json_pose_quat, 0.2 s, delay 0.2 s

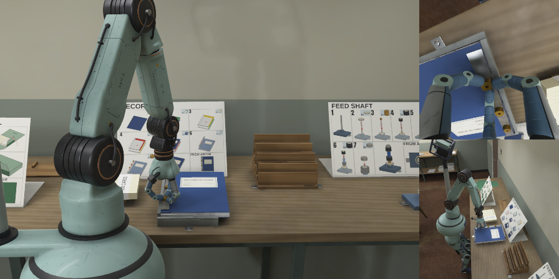R 269 -154 49, 1 0 -100, 77 64 1, 14, tips 0 -18 132, 9 8 131, -13 8 133. Base. Camera -915 -233 683, 94 -5 -34, -5 -100 1
{"arm": {"position": [0.269, -0.154, 0.049], "rotation": [0.004, 0.423, 0.906, 0.001], "gripper": 0.014, "thumb": [0.000, -0.018, 0.132], "index": [0.009, 0.008, 0.131], "middle": [-0.013, 0.008, 0.133]}, "base": [0.000, 0.000, 0.000]}

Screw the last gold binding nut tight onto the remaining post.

{"arm": {"position": [0.269, -0.157, 0.059], "rotation": [0.003, 0.424, 0.905, 0.002], "gripper": 0.025, "thumb": [0.000, -0.026, 0.132], "index": [0.018, 0.012, 0.131], "middle": [-0.020, 0.013, 0.132]}}
